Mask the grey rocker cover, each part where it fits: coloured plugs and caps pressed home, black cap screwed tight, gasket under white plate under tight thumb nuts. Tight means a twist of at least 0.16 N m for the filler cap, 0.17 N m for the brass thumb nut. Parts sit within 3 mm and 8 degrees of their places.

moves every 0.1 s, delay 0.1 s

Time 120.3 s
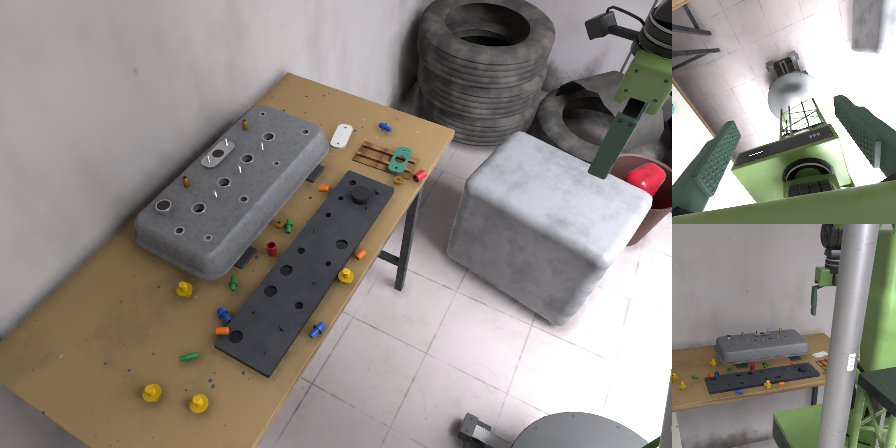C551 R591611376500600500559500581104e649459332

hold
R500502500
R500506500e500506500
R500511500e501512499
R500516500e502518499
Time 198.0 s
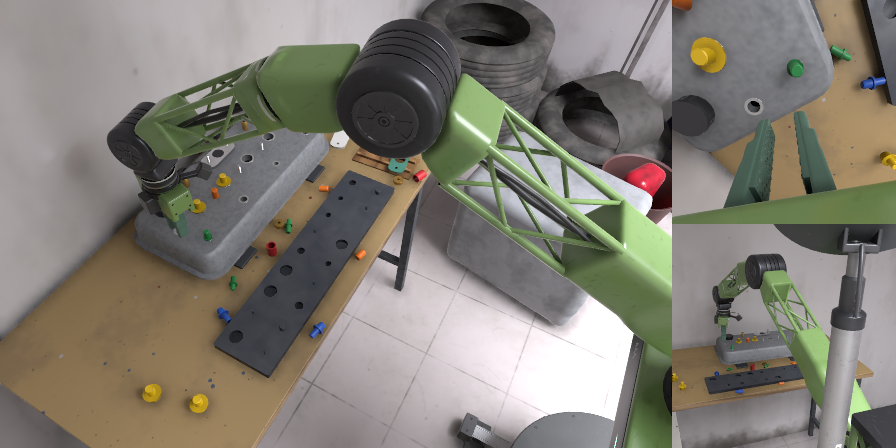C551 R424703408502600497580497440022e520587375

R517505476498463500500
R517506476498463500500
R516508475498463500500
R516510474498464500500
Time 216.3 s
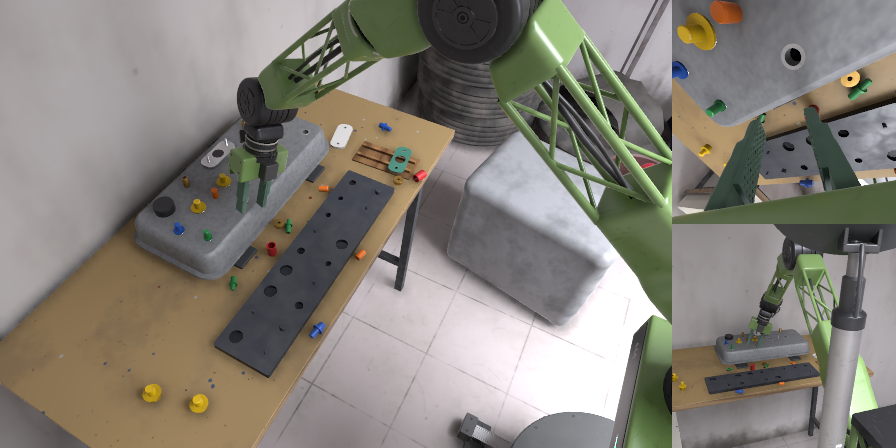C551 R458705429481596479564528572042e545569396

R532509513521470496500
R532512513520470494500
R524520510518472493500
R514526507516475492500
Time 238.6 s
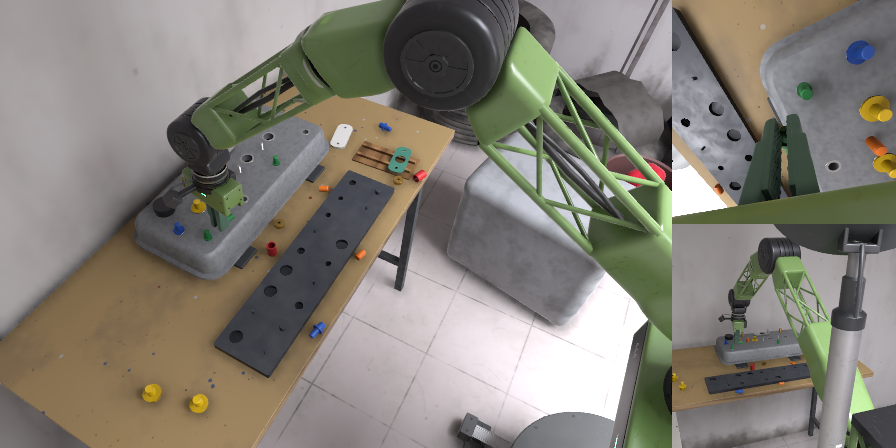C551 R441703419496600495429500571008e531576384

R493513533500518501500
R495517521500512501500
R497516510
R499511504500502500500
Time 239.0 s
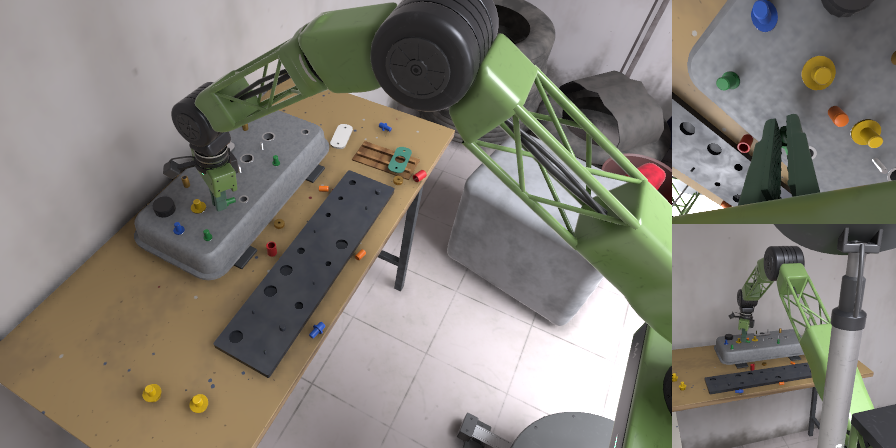C551 R438708431494600496448500586008e529583390

R501505501
hold
hold
hold
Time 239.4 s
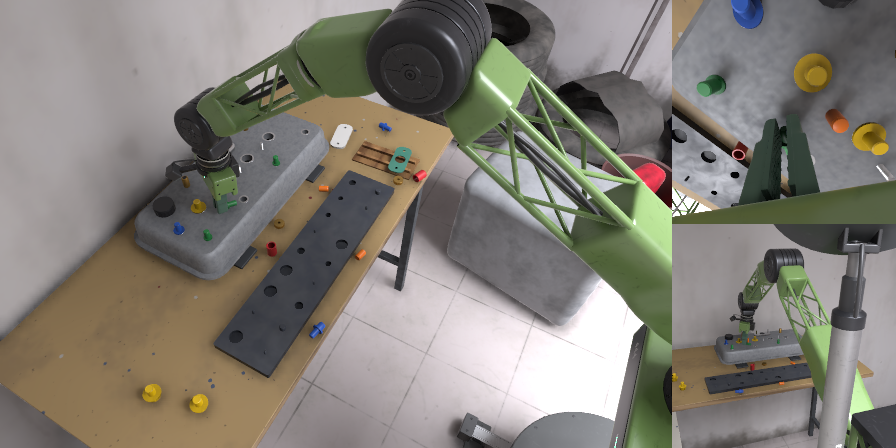C551 R438710432494600496449500586008e529584391

R499501500
R499503499501500500500
R500504499
R500504499
R500504500
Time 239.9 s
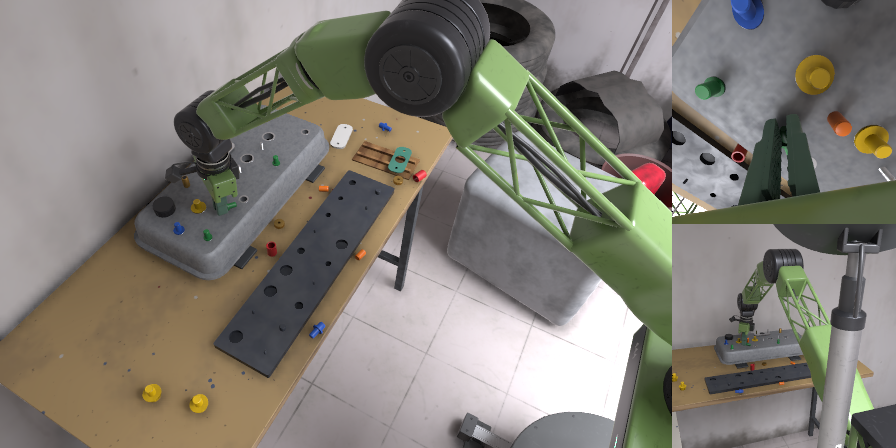C551 R438712431494600497449499586008e528584390

R500500500
hold
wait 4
R500500500500500500510
hold
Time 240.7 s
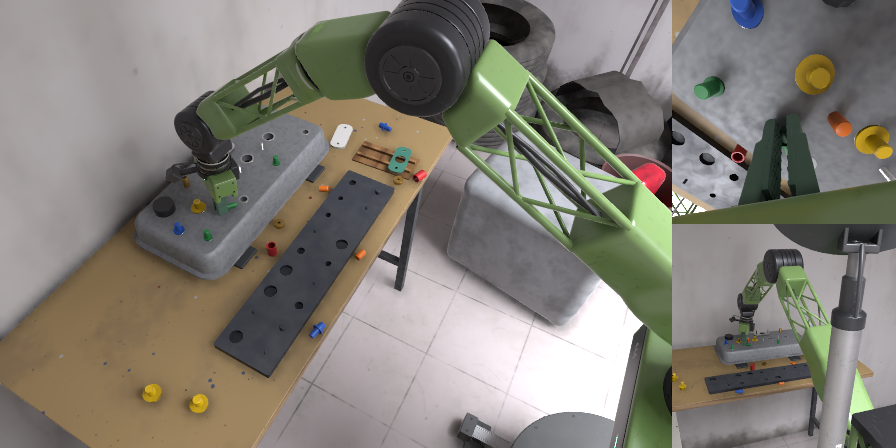C551 R438712431494600497449500586008e528584390

hold
hold
hold
hold
R500494500
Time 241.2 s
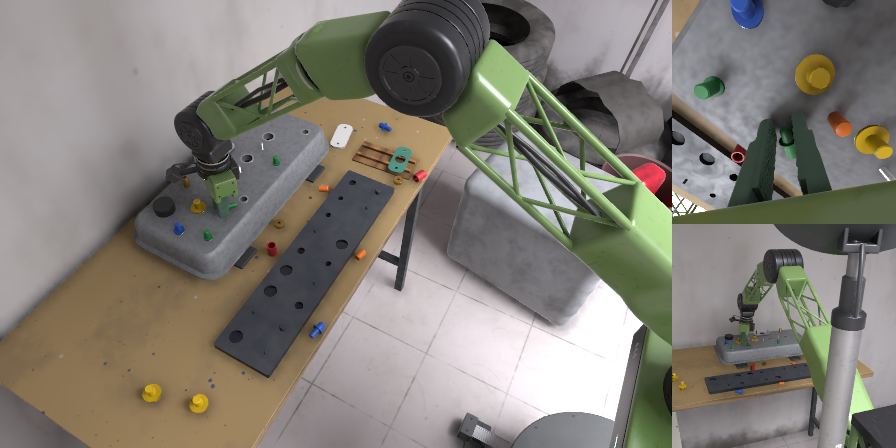C551 R438712431494600497449500586019e528584390

R500488500499500501500
R502480501497500505500
R504477503494500510500
R506482504491500514500
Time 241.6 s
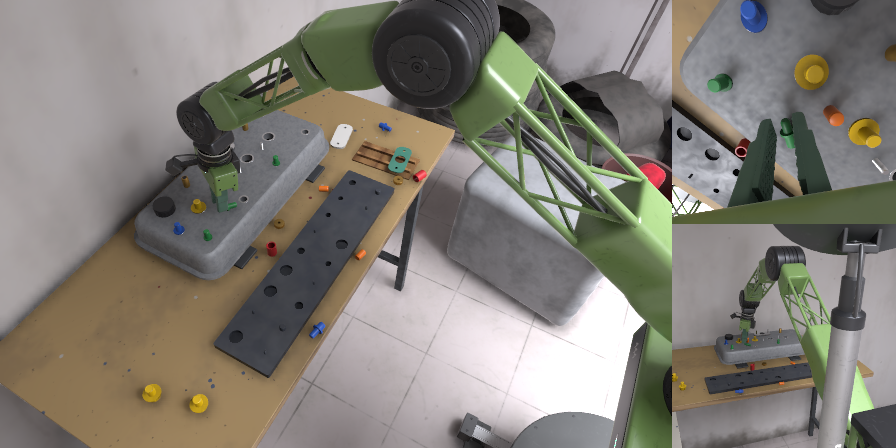C551 R439704432487599492449500586019e533579392

R507493504490500517500
R507499504489500518500
R507499503489500518500
R505500504489500517500
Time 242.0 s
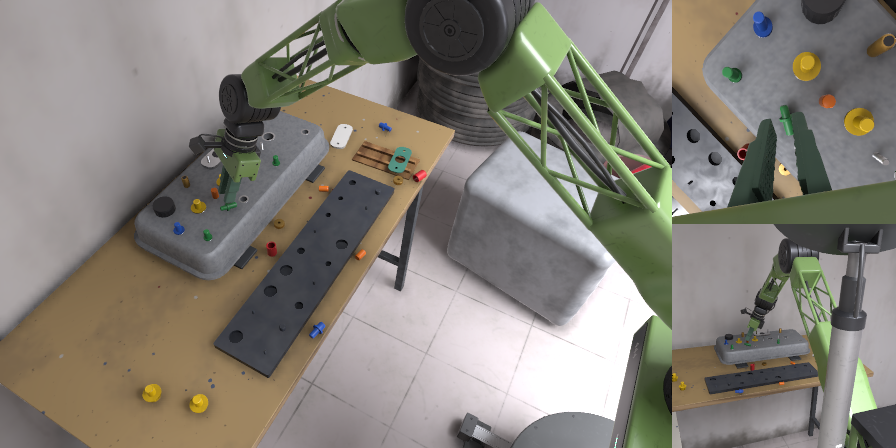C551 R442702433463590478449500586019e542573399

R505500503490500517500
R505500503490500517500
R506500503489500518500
R506500504488500520500
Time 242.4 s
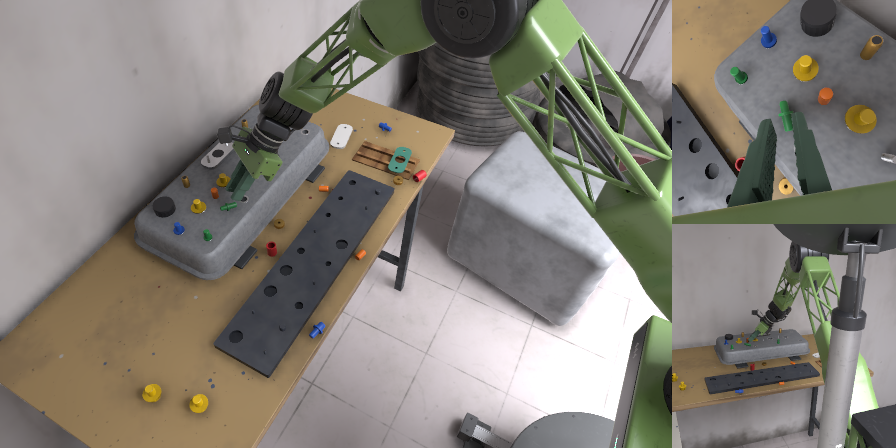C551 R444702435442574466449500586019e547574408

R507500505487500522500
R508501505487499522500
R508503505488499519500
R506504504490500516500
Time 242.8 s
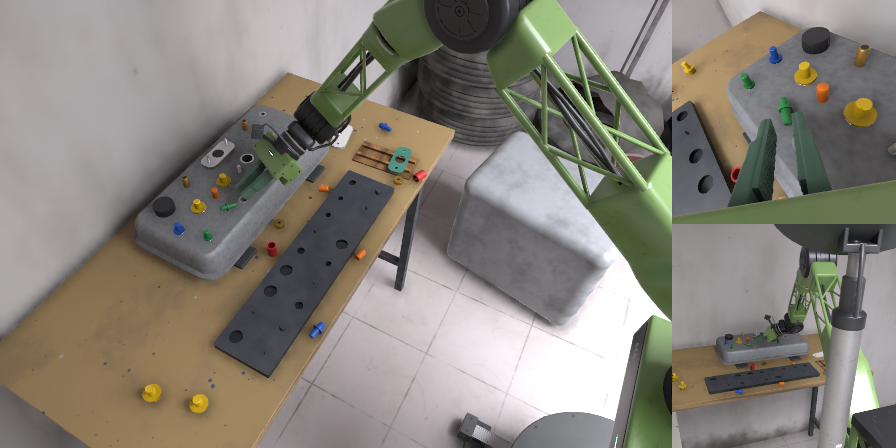C551 R447703437424546455449500586019e549582419

R501504501494500510500
R497504499497500506500
hold
R499501499
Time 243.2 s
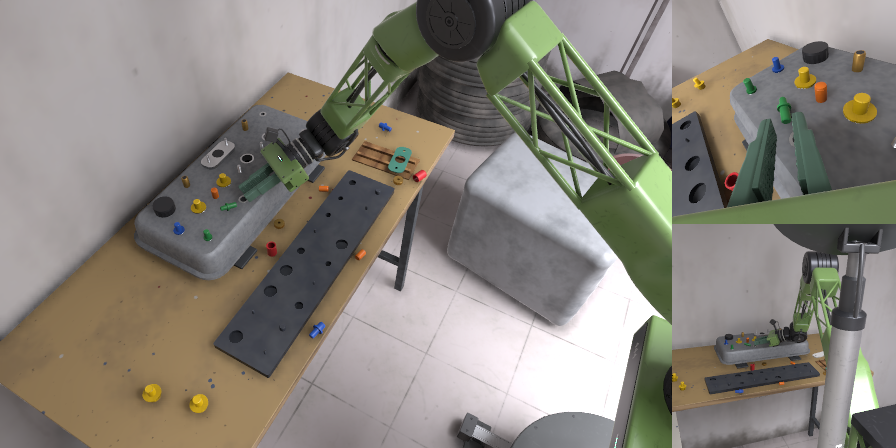C551 R447704437419535452449500586019e548587423

hold
hold
R494502496
R488504493500499499500
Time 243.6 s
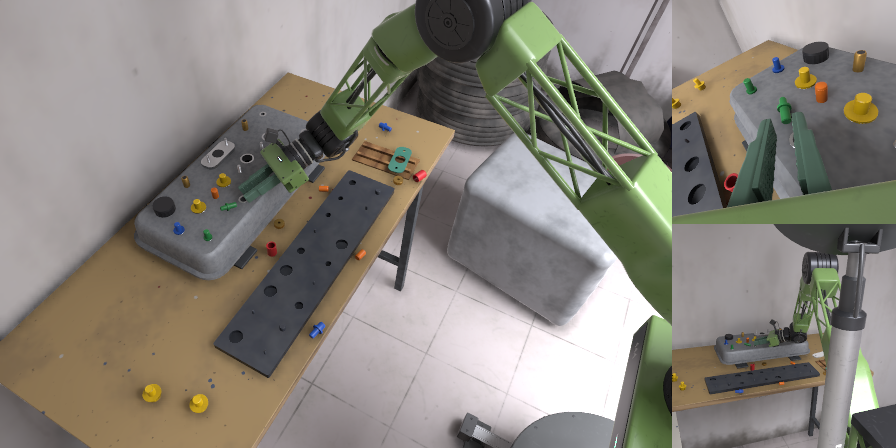C551 R446704436419535452449500586019e548587423

R485506491
R487506492
R490505493
R493503496
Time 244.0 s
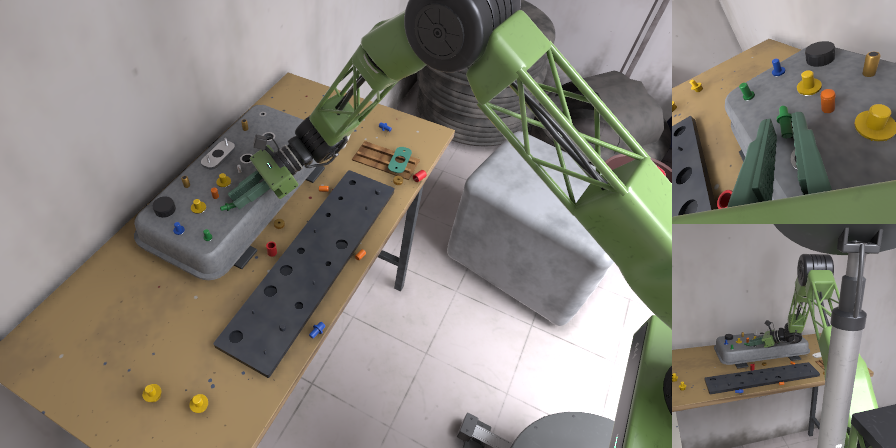C551 R441707433420536451448500585019e544590420

R496501498
hold
R500500500
R501500501500500500482
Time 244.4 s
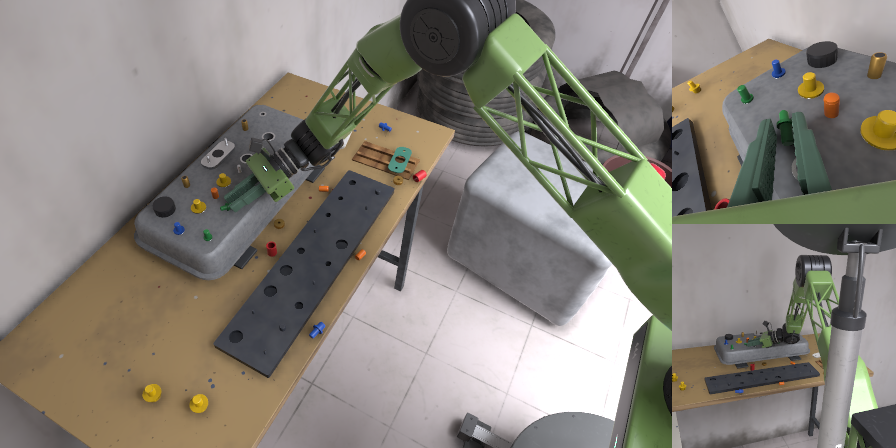C551 R440707432420536452448500586019e543591420

hold
hold
hold
hold
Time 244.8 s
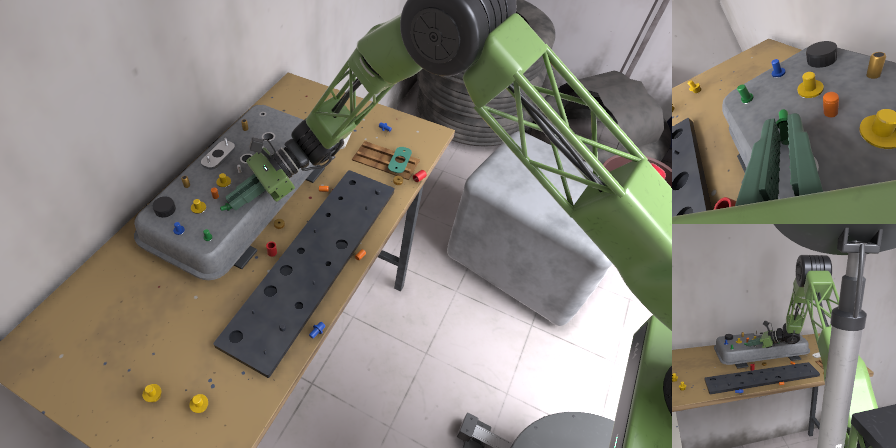C551 R440707432420536452448500586011e543591420

hold
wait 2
R500495500
R500488502501500500500
R501481512506500496500
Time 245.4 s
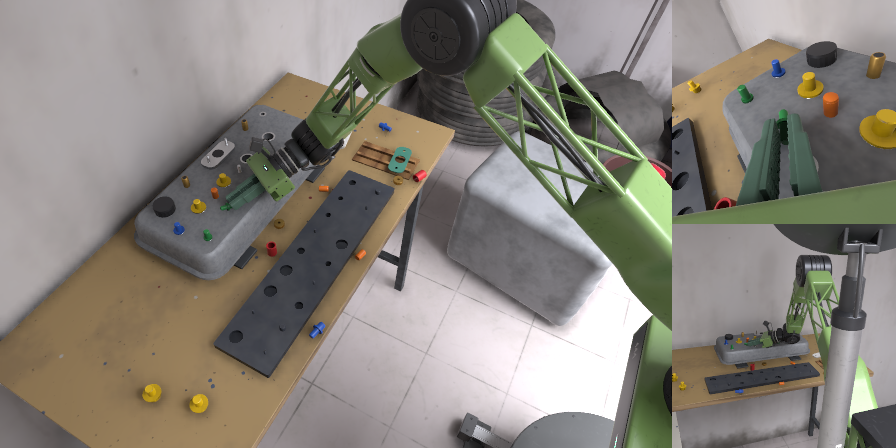C551 R440705433420536452448500586010e544589420

R502480525512501492500
R504484540519500487500
R505493551524500483500
R505499551525499483500
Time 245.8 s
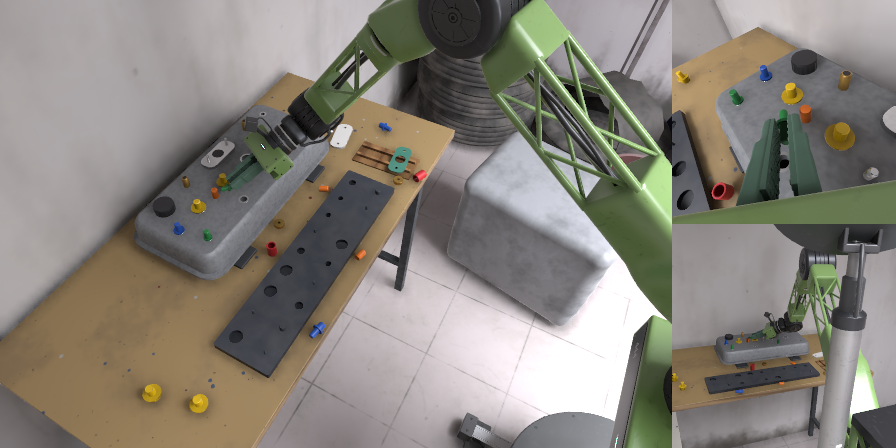C551 R441698445427556461447490584010e550580418

R505501544523499483500
R505501539520499484500
R505500535518498485500
R505501532517498485500
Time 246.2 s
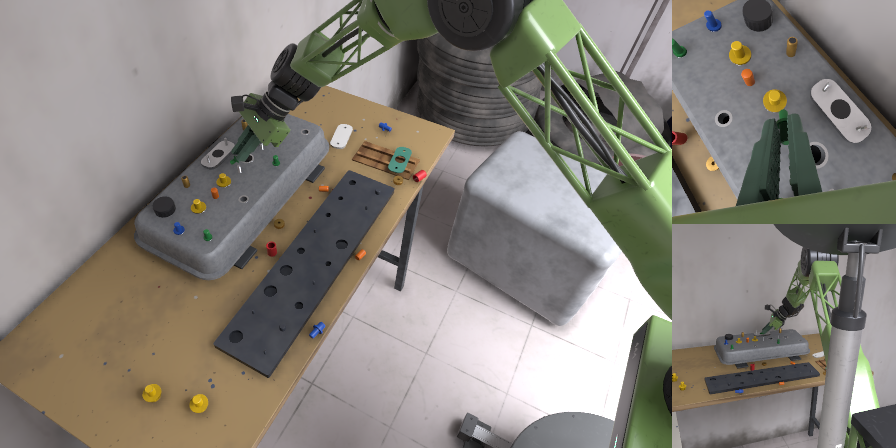C551 R444698464443580481441477578010e550579416

R504501529516497485500
R505500529516497485500
R506500531515497485500
R506500532515497484500
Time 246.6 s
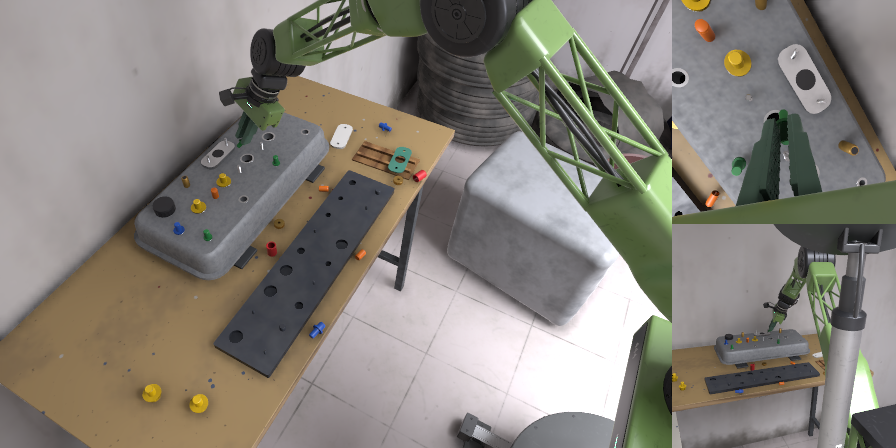C551 R446698477462593499433473569010e547581415

R507500534516496481500
R507499538517495479500
R509498545518495476500
R510499551518495474500
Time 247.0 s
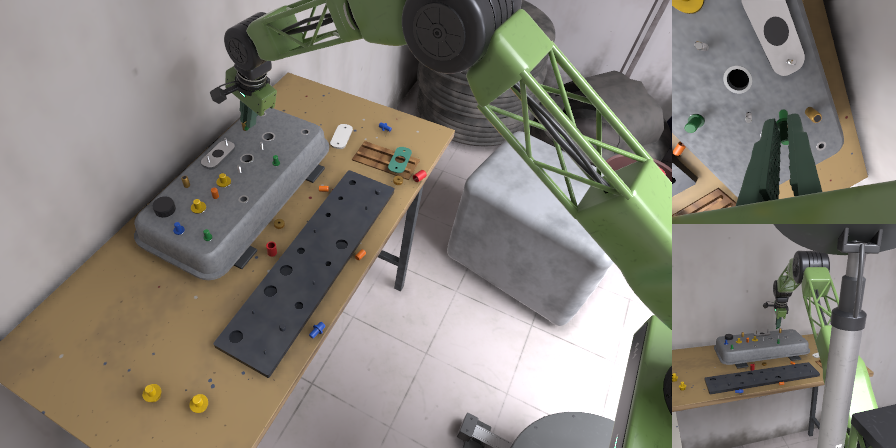C551 R449697493488597519422479559010e539592416

R510504551516496475500
R508511545513497477500
R506517532510497482500
R503521518507498488500
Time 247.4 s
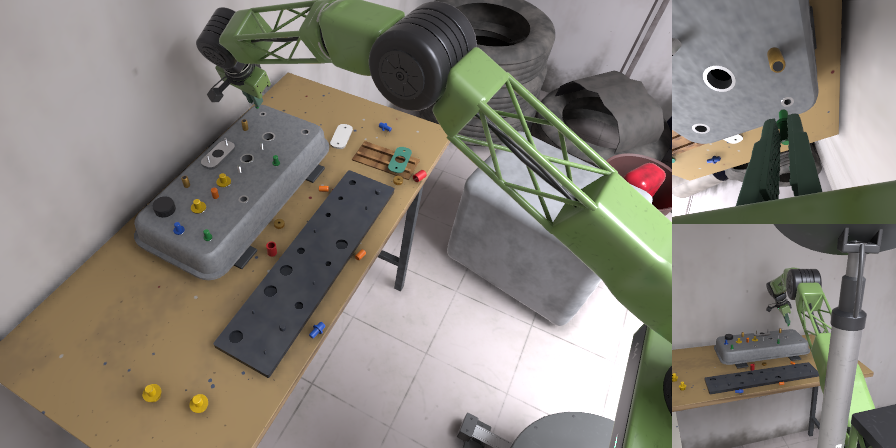C551 R452699513518590539414495551010e529614422

R503517507504499494500
R501513501
R501506499500500499500
hold
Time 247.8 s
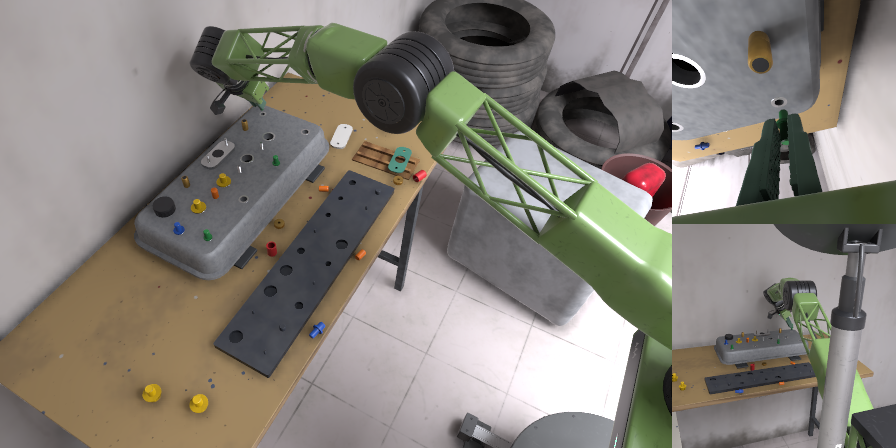C551 R453705516524587544413499550010e527619422

hold
hold
hold
R500502499
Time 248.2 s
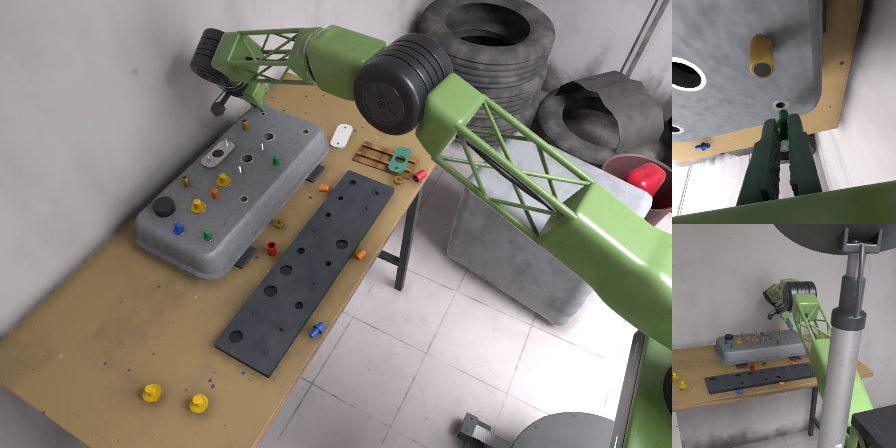C551 R453705516525587544413500550010e527620422

R500503498501500500500
R500504499
R500504499
R500506500
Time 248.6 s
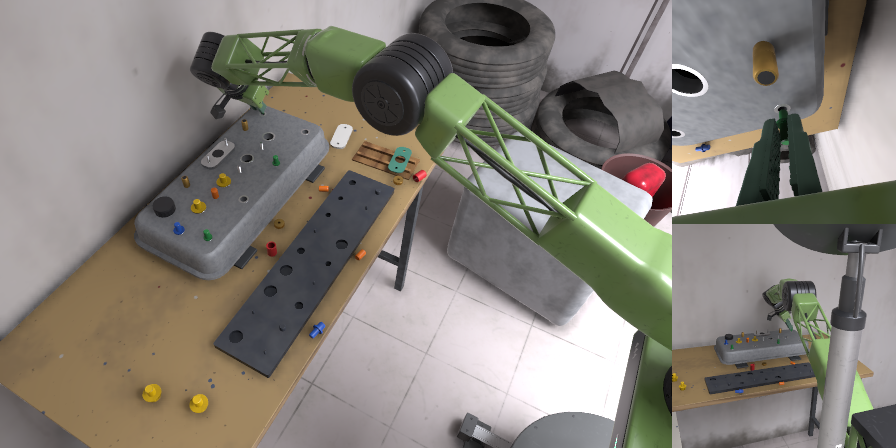C551 R453707516525586544413500550010e527620422

R500506500
R500505501
R500506500
R500508500
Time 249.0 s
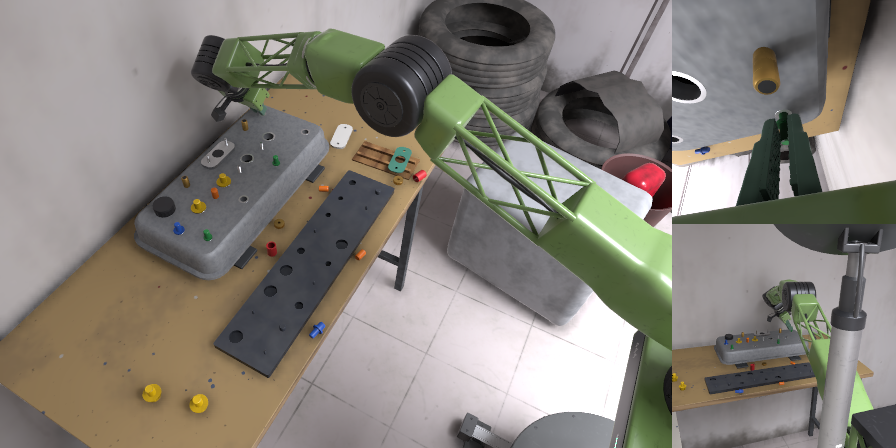C551 R453708516525586545413500550010e526620422

R500508500
R500506500
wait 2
R500509500
R500513500
